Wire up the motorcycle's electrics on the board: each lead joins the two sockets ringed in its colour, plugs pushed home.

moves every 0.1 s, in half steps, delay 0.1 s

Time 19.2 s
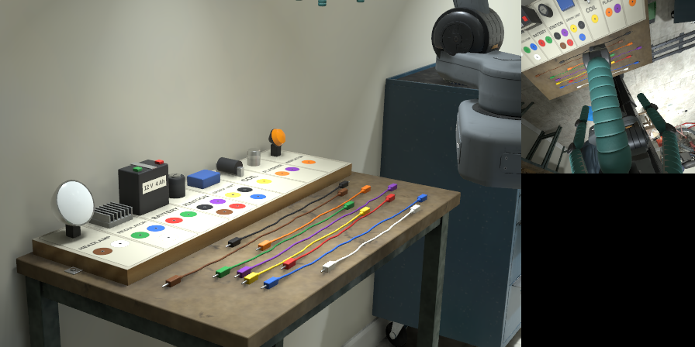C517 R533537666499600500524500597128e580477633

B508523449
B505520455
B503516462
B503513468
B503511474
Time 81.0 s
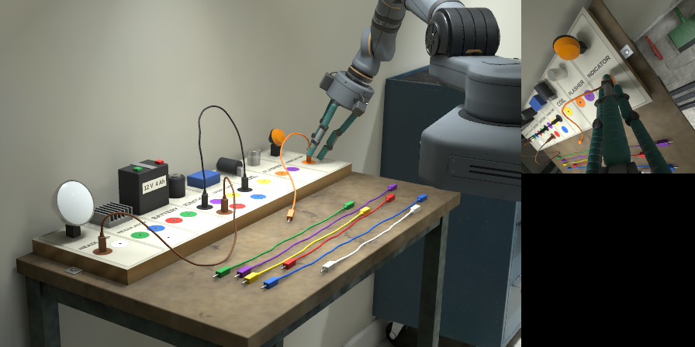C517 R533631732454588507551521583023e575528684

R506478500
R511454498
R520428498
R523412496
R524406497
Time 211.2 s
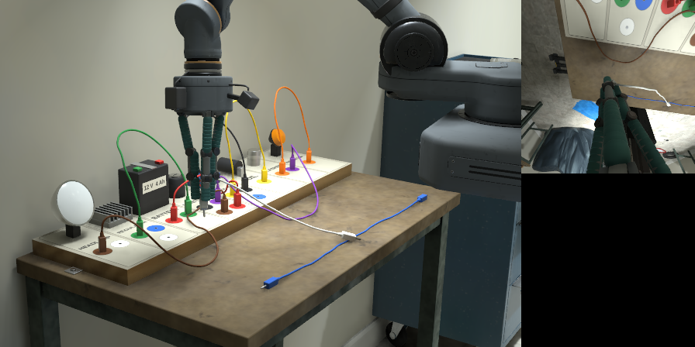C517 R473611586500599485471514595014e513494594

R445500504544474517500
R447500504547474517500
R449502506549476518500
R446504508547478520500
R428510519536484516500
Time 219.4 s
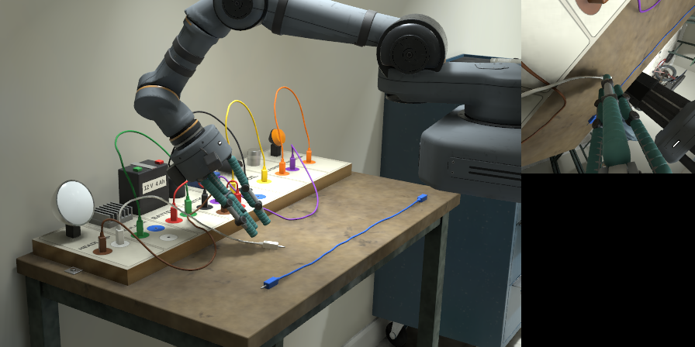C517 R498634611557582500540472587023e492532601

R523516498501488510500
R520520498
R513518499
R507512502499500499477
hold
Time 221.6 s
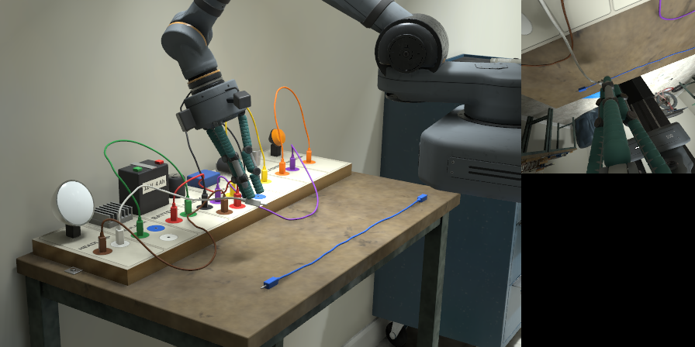C517 R494615606535592482517513598014e506505604

R440482478477486550500
R444492488483488553500
R446494497487486554500
R452496506491486556500
R454500512494486556500
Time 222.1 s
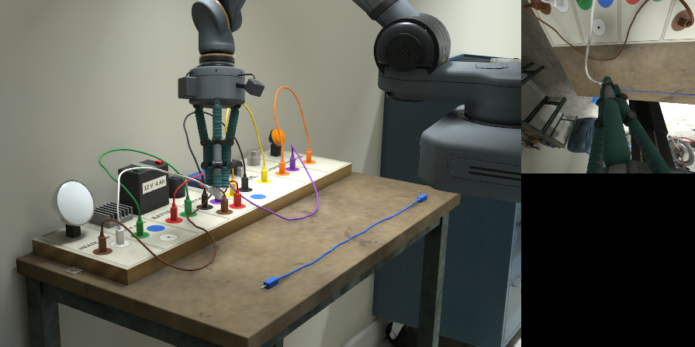C517 R479610601497594466492533594014e516496608

R449506518500486554500
R442512525503486548500
R439526525504492529500
R443538524
R464542514
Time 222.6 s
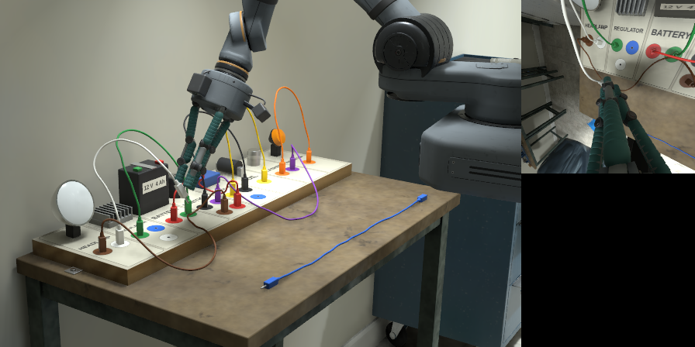C517 R465612605463585463467525591014e517499616

R486538505
R497522500
hold
R500500500500500500500
hold
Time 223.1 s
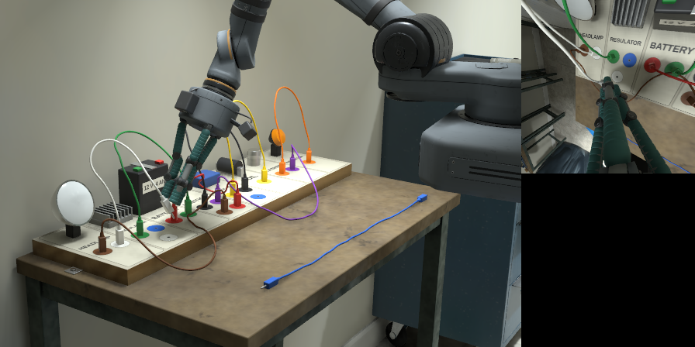C517 R460619607462585464467525591014e512506618

hold
hold
hold
hold
hold
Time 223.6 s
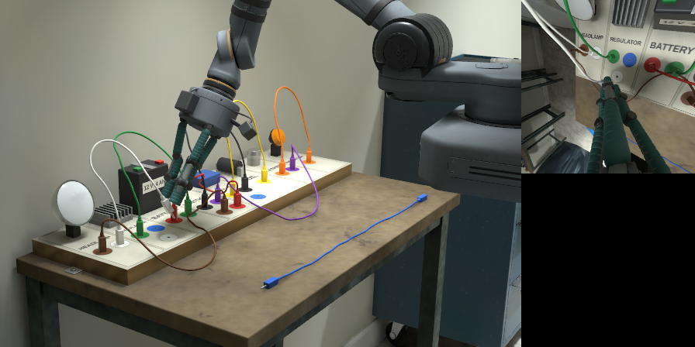C517 R460619607462585463467525591014e512506618

R500502500499500501500
R501506501498502507500
R501510501496504517500
R506514500494506527500
R507516502494506532500
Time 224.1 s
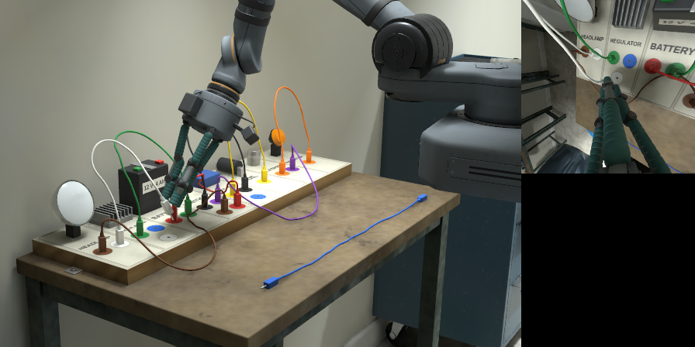C517 R460620607457582463467524591014e512507620

R505514506497506530500
R504512504497506524500e522538510
R501510501499504520500e529542490
R503512497499504520500e540552475
R504516502497506521500e549564467
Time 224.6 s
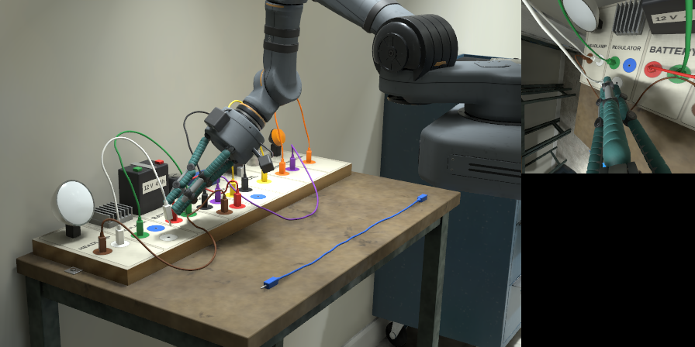C517 R461624608436567463467520592014e517518624

R505518506498506518500
R504518504498504510500
R501516504e512528487
R500510503
hold
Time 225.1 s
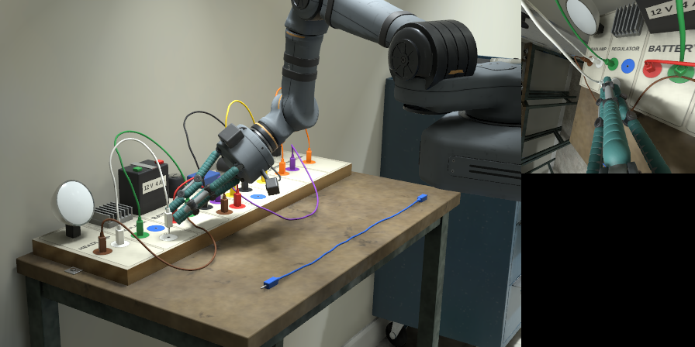C517 R462628608427558463467518593014e526530619

hold
hold
hold
R499502499
R499504499501500501500
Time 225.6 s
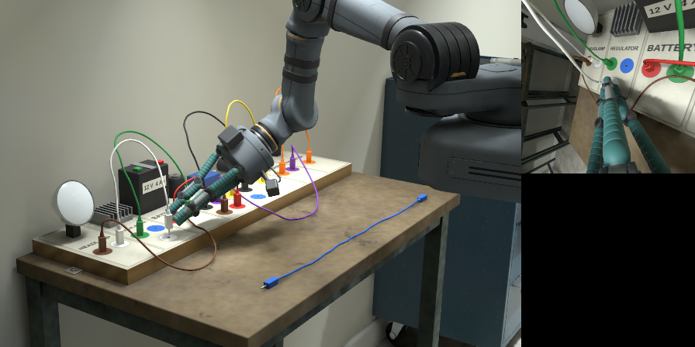C517 R462629608427558464467517593014e526531618

R500506500
R500508503
R499508501
R500508500
R500506500
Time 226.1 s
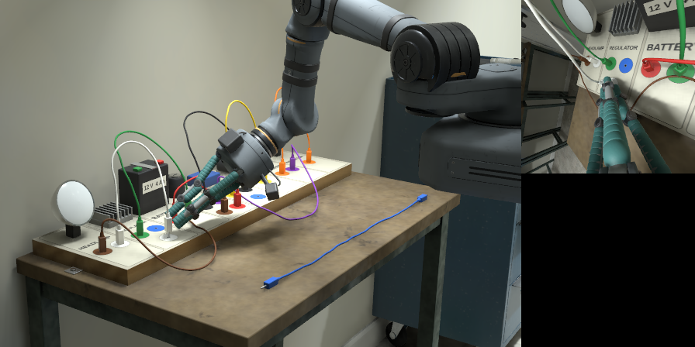C517 R462630608427557464467517593014e526533619

hold
Re511506477
Re511506477
Re508504482
hold
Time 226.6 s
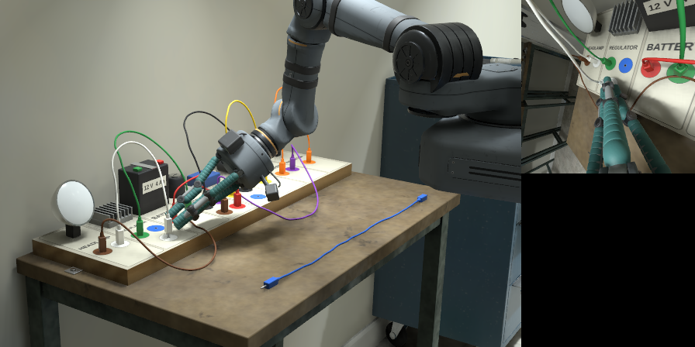C517 R462631608427557464467517593014e527534618

Re505502488
R500504500
R503508500500500497500
R504510502
R503514500
R500514500
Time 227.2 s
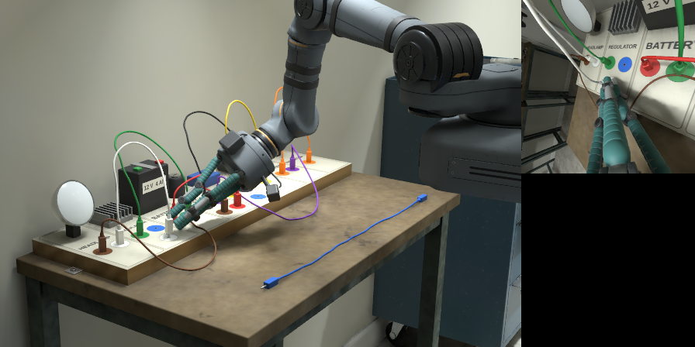C517 R462631609427557463467517593014e527534618

R500510500
Re513510472
Re514508474
Re511506477
Re507504481
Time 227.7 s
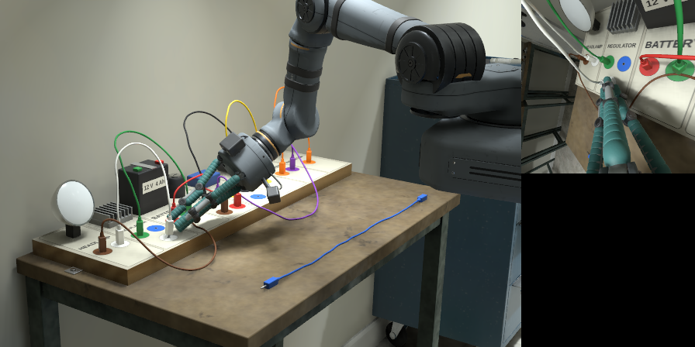C517 R463632609427557463467517593013e528535617

Re505504482
Re507504483
R500508500503500497510
R500504500503500497508
R503500500
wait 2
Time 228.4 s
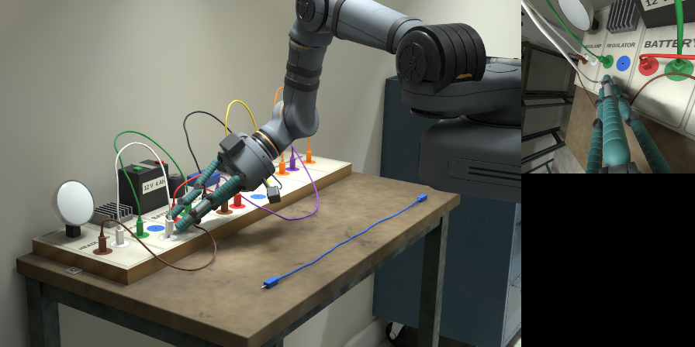C517 R463632609427558464467517593021e528535617

hold
R499498499499500499500
R499496499500498492500
R499492499502496485500
R496490498504496478500
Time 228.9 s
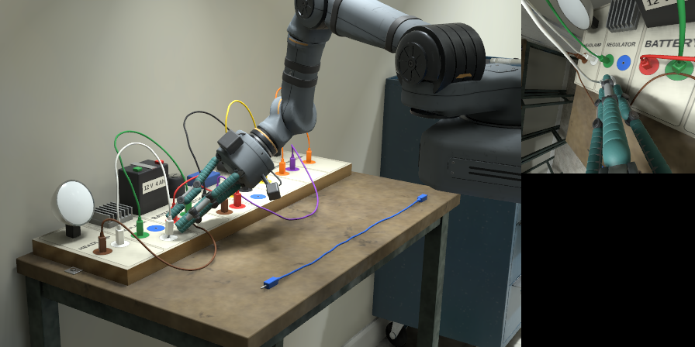C517 R463631609430561463467518593022e527533616

R495490497506494471500
R492490497506494468500e474464462
R492492497506494468500e472470466
R492492494506494471500e464472481
R492494497504494475500e465476491
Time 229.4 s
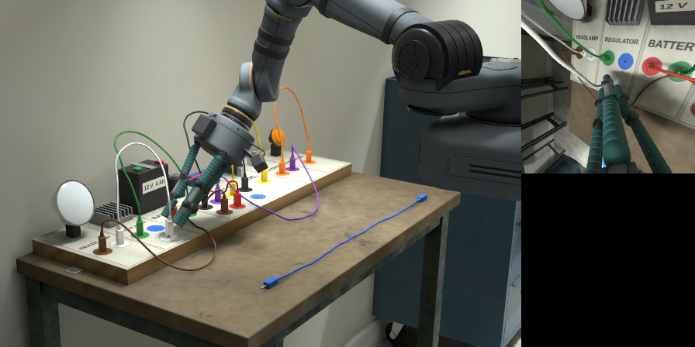C517 R461629607451579464467522592022e520523610

R493496498504496480500
R495496497502498487500
R499500496502500493500
R499498499500500497500
hold
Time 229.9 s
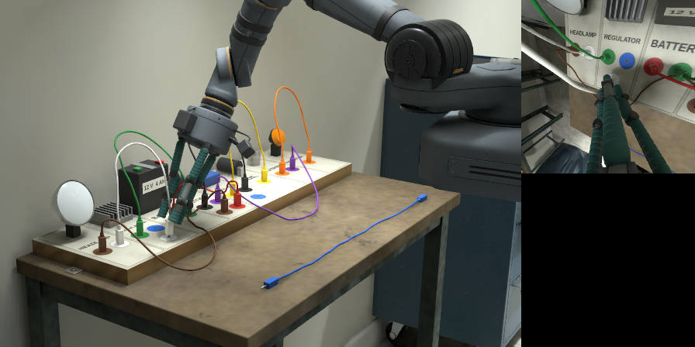C517 R460628606463586465468524592022e514519607

hold
R497500500500500500478
R494502500
hold
R499500499
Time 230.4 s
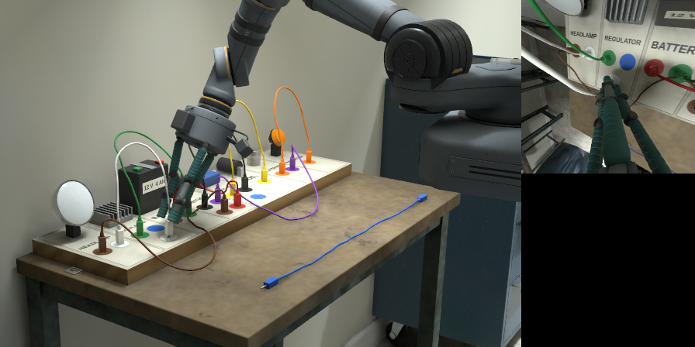C517 R459628607463586465468524592014e513519607

hold
hold
hold
R499502499
R499508499
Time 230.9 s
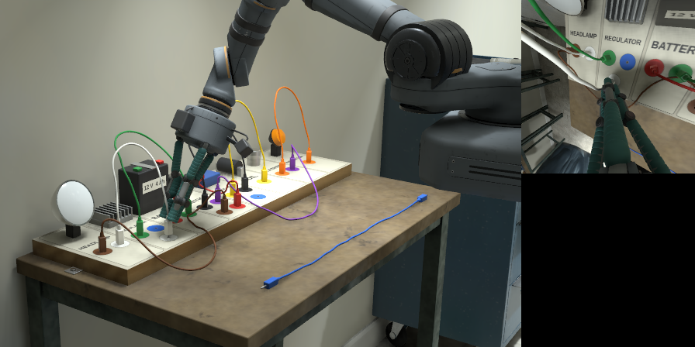C517 R459628607464586465468524592008e513519607

R499516499
R499522499
R497526500
R497528500
R499526499
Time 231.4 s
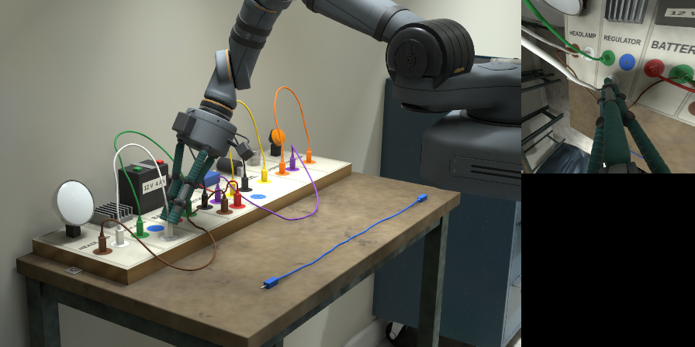C517 R459629607463586464468525592008e513520608

R499522499
R499520499
R499508499
R499494499
R499492499
